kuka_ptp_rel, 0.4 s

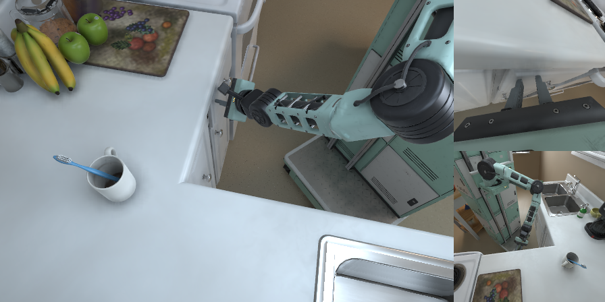R joints -34 106 -43 97 116 -6 -43, 637 -350 112, 14 -80 -58, -62 -52 58, 26. Torso joints 921. Camera 916 135 861, -23 -38 -90, -84 54 -1

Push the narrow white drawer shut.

PTP_REL {A1 0.96, A2 0.09, A3 -0.28, A4 -1.18, A5 2.84, A6 -0.27, A7 -3.48}
GRIP(25.8)
SET_torso({t1 1.1})
